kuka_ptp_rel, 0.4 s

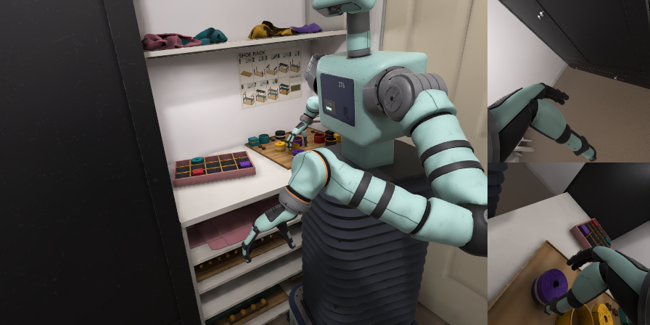R joints -64 9 43 127 105 -69 -44, 27 -448 72, 0 -1 -100, 99 12 0, 70, tips 13 -2 105, 18 80 106, 3 81 105. L joints 10 55 -7 130 67 -98 68, 416 310 163, 0 0 -100, -100 0 0, 81, tips 13 10 103, 18 -89 104, 3 -90 105. Torso joints 270. Base. Camera 554 799 590, -18 -90 -40, -97 24 -9

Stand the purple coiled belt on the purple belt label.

R: PTP_REL {A1 0.22, A2 0.13, A3 -0.03, A4 -0.27, A5 -0.07, A6 0.01, A7 -0.01}
R: GRIP(70.2)
